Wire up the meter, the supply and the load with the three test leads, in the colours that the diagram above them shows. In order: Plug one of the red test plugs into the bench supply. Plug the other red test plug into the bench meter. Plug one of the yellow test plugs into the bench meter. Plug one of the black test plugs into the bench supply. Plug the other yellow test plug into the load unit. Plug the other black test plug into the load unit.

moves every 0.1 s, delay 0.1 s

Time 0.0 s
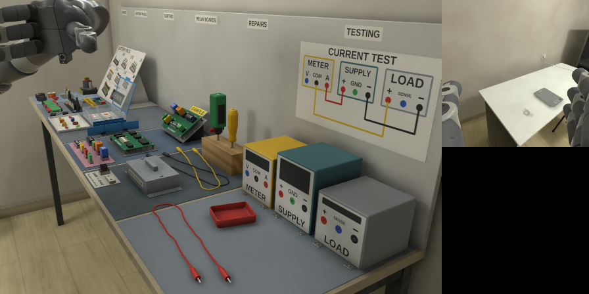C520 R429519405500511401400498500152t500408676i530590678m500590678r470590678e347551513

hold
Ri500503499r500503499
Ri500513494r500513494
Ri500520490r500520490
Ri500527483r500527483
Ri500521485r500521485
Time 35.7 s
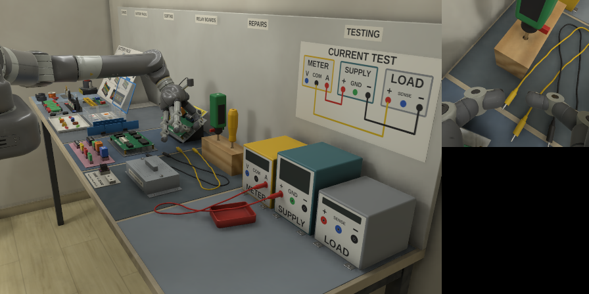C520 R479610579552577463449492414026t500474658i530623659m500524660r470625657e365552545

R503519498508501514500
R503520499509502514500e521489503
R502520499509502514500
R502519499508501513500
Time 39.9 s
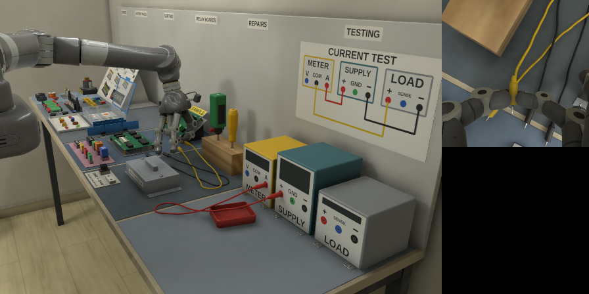C520 R470616568521596479448493415005t500482658i530598675m500510660r470599674e364536547

R490480455492515492500t500505498m500492496
R494483452491519493500e484512496
R497486451493522496500r500499500e498510499
R501489449497523500500e512497503
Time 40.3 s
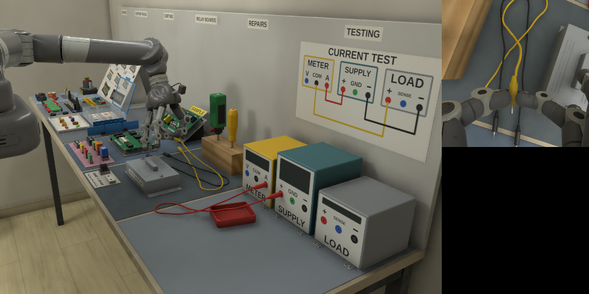C520 R465606548525591467430493428004t500482658i530595676m500510660r470595676e353537544

R504490447502524503500e521488505
R505492446506525505500e531482506
R507494446508526505500m500493496
R509498446508526504500m500494497
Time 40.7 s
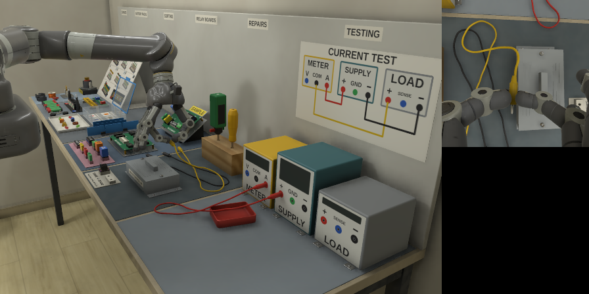C520 R465602524509593463410492458004t500482658i530595676m500510660r470594676e361533546

R510499447508525503500t500504498i500501500m500495497r500501500
R510500447509525502500t500503498i500504498m500497498r500504498
R511502447508524501500i500507497r500507496
R512505448508524501500i500508496r500508496
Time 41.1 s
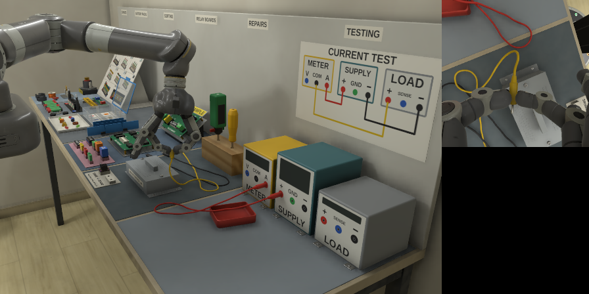C520 R469602501492597477401491495004t500483658i530596676m500510660r470596676e381525547

R512508448507525500500i500507496r500507496
R513511449506525499500i500504498m500495498r500504498
R513514450506524498500t500503498i500499500m500495497r500501500e555511482
R513519454504523498500t500504498i500496502m500494497r500496502
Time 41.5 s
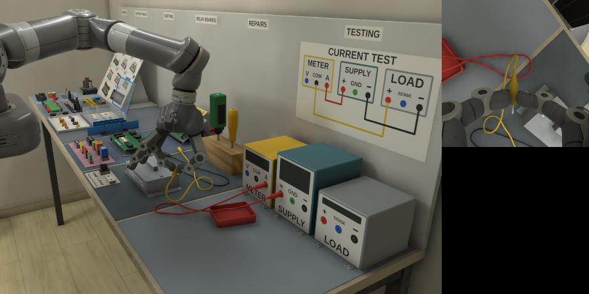C520 R474605478486599493406489532004t500483658i530605671m500510660r470604671e406524542

R513525457502523499500i500494503m500493497r500493504
R511529463500522500500t500505498i500494503m500492496r500493504
R508534471500521500500i500495503r500495503
R506532482500516499500t500505497i500496502r500496502
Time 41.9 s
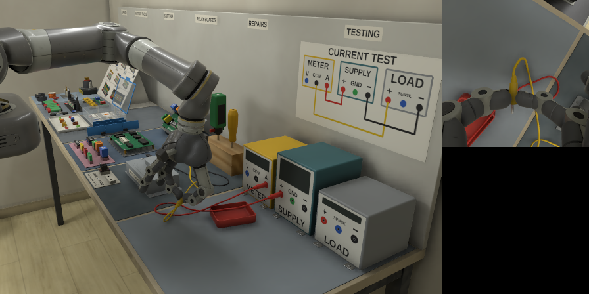C520 R480616459486599502423488562004t500483658i530599674m500510660r470599674e427533532

R503526491500510499500
R501518497499506500500
R500510499499502500500
R500504500t500503499m500496498
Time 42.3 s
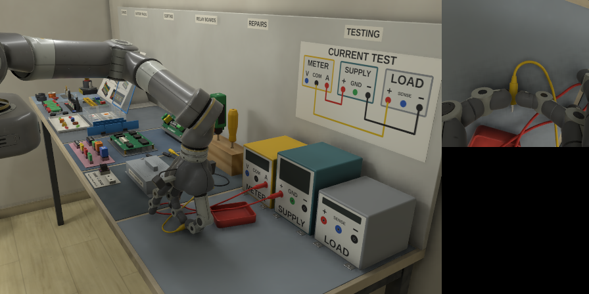C520 R482628453486599505436487576004t500483658i530595676m500510660r470595676e432543528

Rt500500501m500499500
Rt500498500m500501500r500499500
Rt500496500m500503500
Rt500495500m500504500
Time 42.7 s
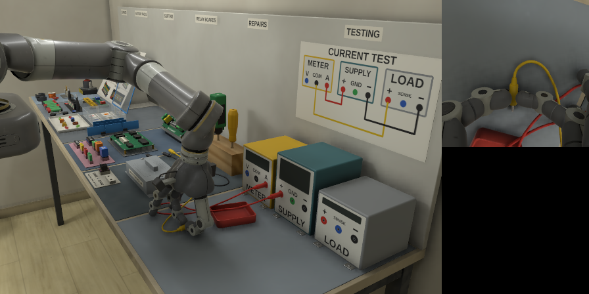C520 R482628453487599505436487576005t500483658i530595676m500510660r470596676e432544528

Rt500492501i500509496m500510500r500505498
Ri500519490m500508500r500514493
Ri500519489r500517490
Rt500496501i500513491r500519487
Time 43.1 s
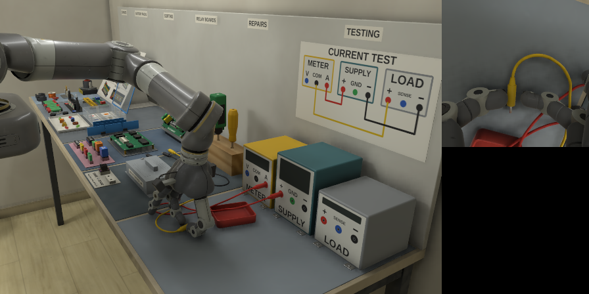C520 R482629453487599505436487576018t500477658i530605672m500519660r470603673e432544528

Rt500496501i500507494r500515489
R500498500i500505496
R500495500500499500500i500506495r500504496
R500490500500496500500t500500501
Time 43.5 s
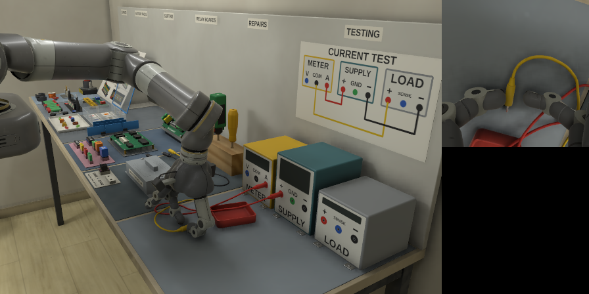C520 R482629454487599505436488576023t500474658i530616665m500521660r470623658e432544528

R499485499499491500500t500503500i500505496r500503497
R499482500499484501500t500504500i500505496
R498482500498478501500i500505496
R498484499497475501500e491486507
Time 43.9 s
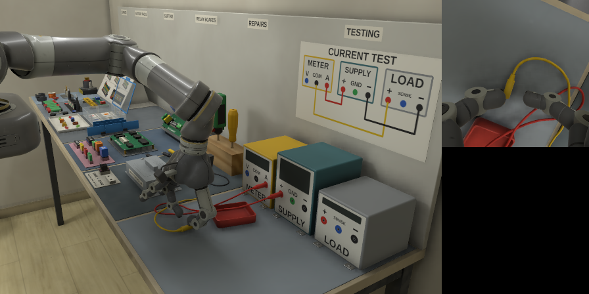C520 R481623453486599502426488566022t500475658i530622660m500521660r470621660e431538529

R498487499497474501500r500504496e490489507
R498489499497473501500e489490507
R498492499498473500500e487492509
R497495499497474500500
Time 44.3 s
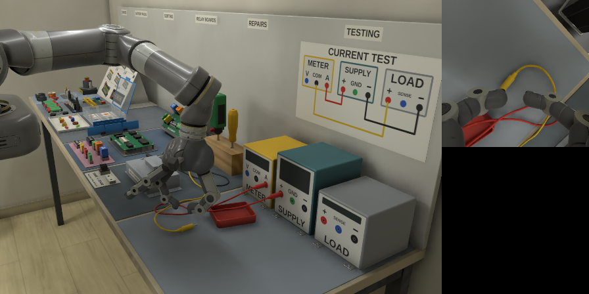C520 R480616453486599492406489531020t500477658i530624657m500521660r470622659e427532532

R497495499497474500500
R498496499497473499500
R498496499498473499500
R497497499498474499500
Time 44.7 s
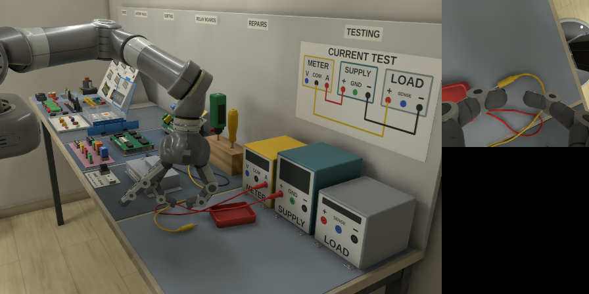C520 R479614452492598483401491490020t500477658i530625657m500521660r470622659e420529536

R498499499497474499500e483498508
R498500499497474498500
R498501499498474498500
R498502499499473498500e490494504
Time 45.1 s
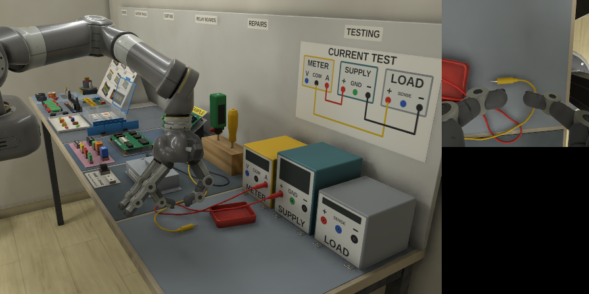C520 R479614451502598479413491451020t500477658i530625657m500521660r470622659e414527539

R498502499499473498500
R497502499499474497500t500501499m500498499r500503498
R497503498499474497500t500503498i500497503m500495498r500501499
R497503498499473497500t500501499i500500499m500499499r500502498e498496500
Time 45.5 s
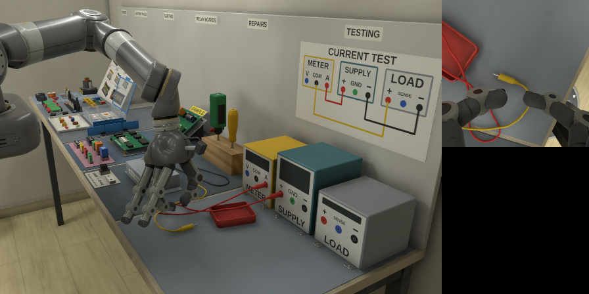C520 R478614451514597481440493420020t500477658i530625657m500520660r470623659e410523540

R498504499499473497500t500502499i500499501m500497499r500499501
R498504500500473498500t500499501i500501499m500500501r500501499
R498505499500474498500t500501500i500501499m500497500r500498501
R498506498500474497500t500502501i500503497m500500501r500501499e514498494
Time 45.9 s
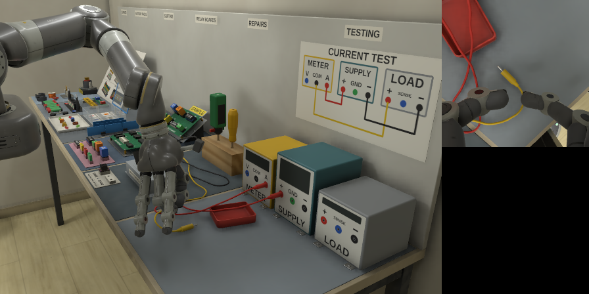C520 R477616451525596488478493403015t500479657i530622659m500517659r470623658e411521540

R498505499501473497500t500502499i500502498m500498499r500501499e519498492
R497504498501473498500t500501500i500504496m500501500r500502498e524496488
R498504498501475498500
R499504499501480498500i500505496m500502501
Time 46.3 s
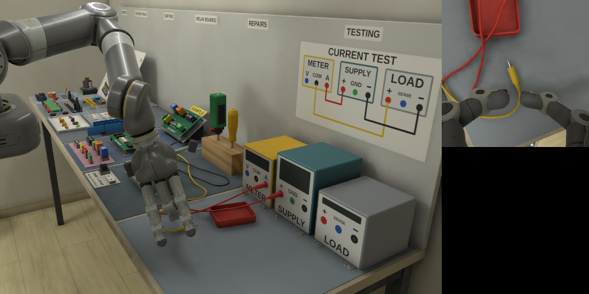C520 R476618450531595500519494402013t500480657i530621660m500516659r470624658e419519536

R499502499501486499500i500503497m500501501
R499501499501492500500
R500501500i500501499
hold
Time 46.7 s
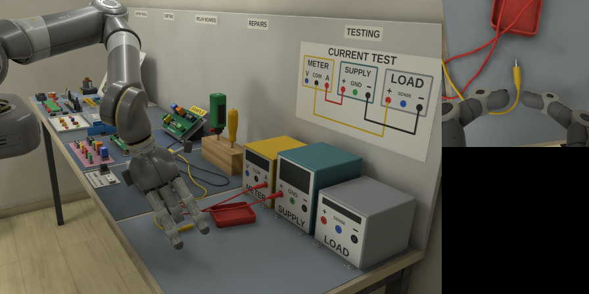C520 R476620450532594509541495409014t500480658i530624658m500518660r470624657e427517531

R500500500500500500500
hold
hold
R501502499499499502500
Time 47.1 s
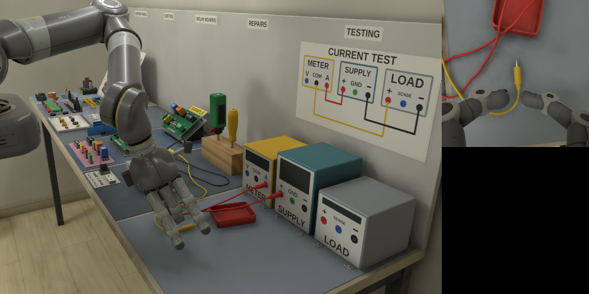C520 R476620450532594509541495409014t500480658i530625657m500518660r470624657e427517531

R501505498498497504500
R503509497497495506500
R504512496496494507500
R503513496497495506500
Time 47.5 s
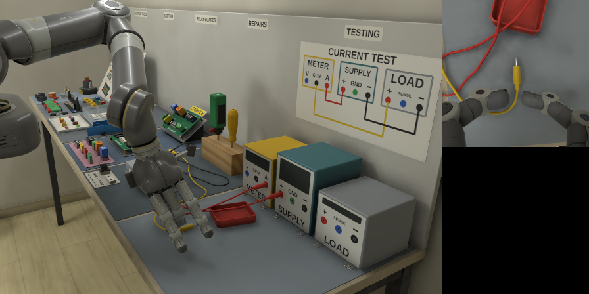C520 R477622449526596508545495411014t500480658i530625657m500518660r470624657e429518530

R502513498498497505500
R502511500
R501509501499499501500
R501507500
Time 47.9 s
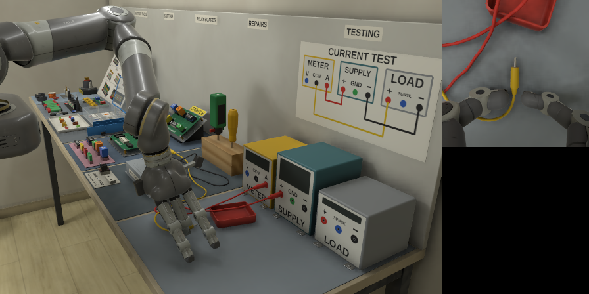C520 R478628448519598506550496414014t500480658i530625657m500518660r470624657e431522529

R501504500
Rt500500501
hold
Rt500504501m500495500
hold
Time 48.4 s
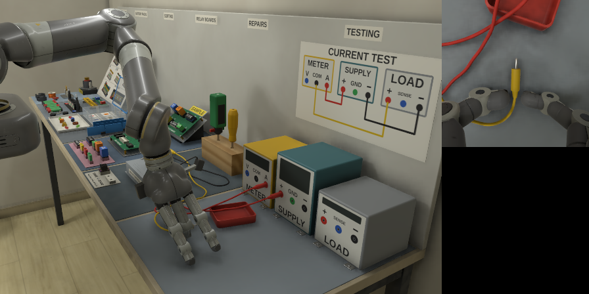C520 R478629448518598506551495414014t500480657i530625657m500518660r470624657e431523529

Rm500495500
Rt500504501m500495500
Rm500495500
Rt500504501m500495500
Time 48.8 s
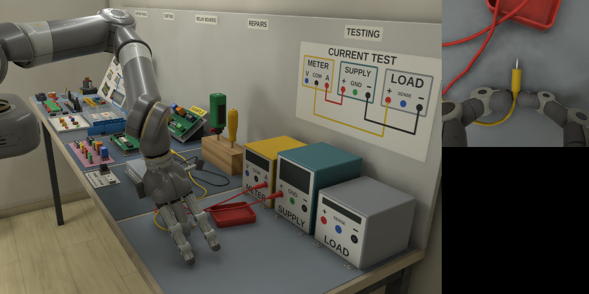C520 R478629449518598506551496414006t500483657i530625657m500512660r470624657e431523529

Rt500504500m500496500
Rt500499500m500499499
Rt500501499i500497502m500495497r500498502
Rt500503499i500495504m500494497r500497503
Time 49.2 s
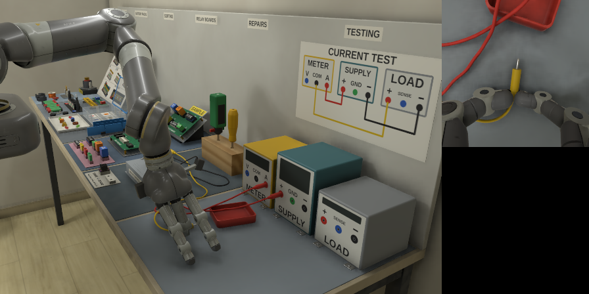C520 R478629449518598506551495414001t500485658i530625657m500509660r470624657e431523529

Rt500503499i500495504r500496504
Ri500496503r500495504
hold
Ri500498502r500497502
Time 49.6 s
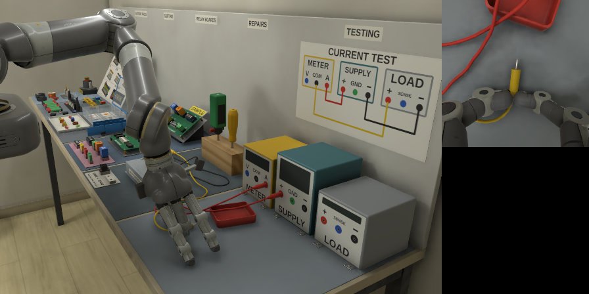C520 R478629449518598506551495414000t500484657i530619662m500508660r470620661e431523529

hold
R500500499
R500498499
R501491500500500498500e497497501
R502481502500500495500t500504499i500499501m500494497r500498502e491491505
